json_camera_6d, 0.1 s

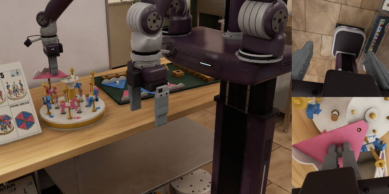R -393 -112 1455, 3 92 40, 44 35 -83, 13. L 4 37 818, 2 92 40, -58 -31 75, 94. Base. Camera 1466, -2 -92 -40
{"right": {"position": [-0.393, -0.112, 1.455], "rotation": [0.898, -0.196, 0.393, 0.438, 0.347, -0.829], "gripper": 0.013}, "left": {"position": [0.004, 0.037, 0.818], "rotation": [-0.814, 0.250, -0.525, -0.580, -0.311, 0.753], "gripper": 0.094}, "base": [0.000, 0.000, 0.000]}

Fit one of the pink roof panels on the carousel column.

{"right": {"position": [-0.393, -0.108, 1.457], "rotation": [0.899, -0.195, 0.393, 0.438, 0.348, -0.829], "gripper": 0.007}, "left": {"position": [0.004, 0.037, 0.818], "rotation": [-0.814, 0.249, -0.525, -0.580, -0.311, 0.753], "gripper": 0.094}, "base": [0.000, 0.000, 0.000]}
